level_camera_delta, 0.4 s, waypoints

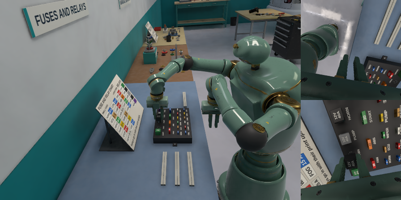R -8 661 1005, 1 100 0, 99 -1 -16, 27. L 245 612 834, -1 100 1, -100 -1 9, 15. Base. Camera 765, -4 48 88, 100 8 0

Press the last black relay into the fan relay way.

R497524487500492500473 L500500500
